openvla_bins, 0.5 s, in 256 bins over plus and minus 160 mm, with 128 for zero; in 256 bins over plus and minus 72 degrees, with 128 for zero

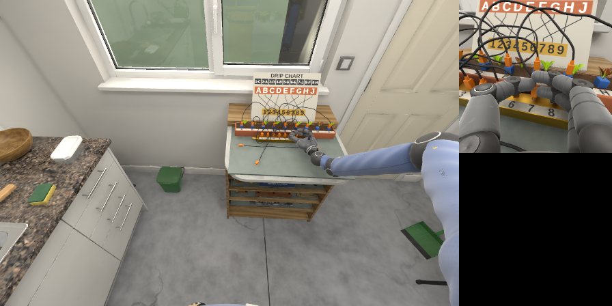R 421 -133 1217, -14 -61 78, 99 -10 10, 0, tips 0 -12 158, 15 3 159, -15 12 160. Base. Camera 1713, 0 -68 -73

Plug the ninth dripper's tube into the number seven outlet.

129 131 126 128 128 128 0 128 122 132 128 133 131 128 133 131 128 128 128
